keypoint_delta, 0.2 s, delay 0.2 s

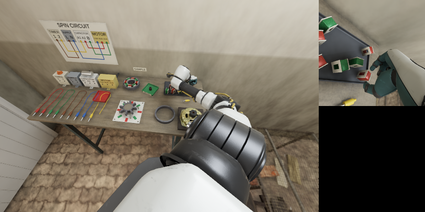R 220 620 641, 29 94 -16, 46 1 89, 20, tips 15 22 124, 15 72 125, 6 44 74, -9 40 66, -21 39 59. Base. Head -49 52. Camera 685, 0 79 61, 100 0 0

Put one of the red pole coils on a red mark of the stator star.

R506503506506498501506497501t500501499i500500500m500500500r500500501l500500500 B500500500
